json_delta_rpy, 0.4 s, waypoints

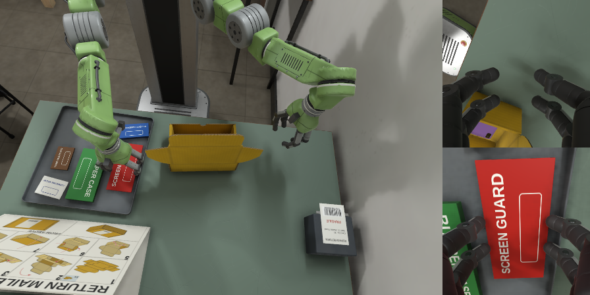R 563 -26 21, 2 1 -100, 4 100 1, 69, tips 19 -43 147, 18 42 146, -18 42 147, -18 -41 147. L 442 473 123, 2 -14 -99, 86 51 -6, 39, tips 18 28 147, 18 -28 147, -18 -28 147, -18 28 146. Base. Camera 825 229 808, -41 6 -91, -7 99 10

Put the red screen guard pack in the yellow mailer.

{"right": {"position": {"x": -0.9, "y": -0.8, "z": -2.2}, "rotation": {"roll": -0.3, "pitch": 0.2, "yaw": 0.0}, "grip": 0.40, "thumb": {"thumb_x": 0.0, "thumb_y": 7.7, "thumb_z": -1.0}, "index": {"index_x": 0.0, "index_y": -14.2, "index_z": -1.6}, "middle": {"middle_x": 0.0, "middle_y": -14.7, "middle_z": -1.5}, "ring": {"ring_x": 0.0, "ring_y": 11.7, "ring_z": -1.5}}, "left": {"position": {"x": 0.0, "y": 0.0, "z": 0.1}, "grip": 0.32, "thumb": {"thumb_x": 0.0, "thumb_y": -0.1, "thumb_z": 0.2}, "index": {"index_x": 0.0, "index_y": -0.6, "index_z": 0.3}, "middle": {"middle_x": 0.0, "middle_y": 0.1, "middle_z": 0.1}, "ring": {"ring_x": 0.0, "ring_y": 0.1, "ring_z": -0.1}}, "base": {"forward": 0.1, "left": -0.1, "turn_left": 0.0}}
